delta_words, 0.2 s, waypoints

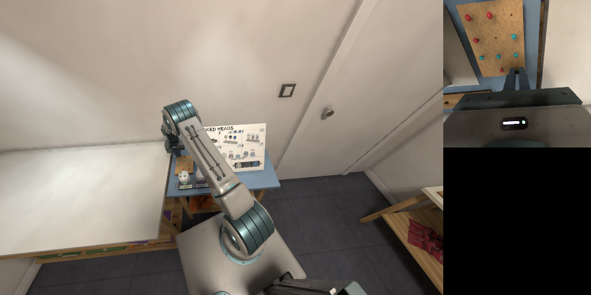R -282 762 599, 0 100 0, -100 0 -10, 7. Camera 816, 0 75 66, 100 0 0

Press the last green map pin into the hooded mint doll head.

R right 22 up 47 near 43 close 7
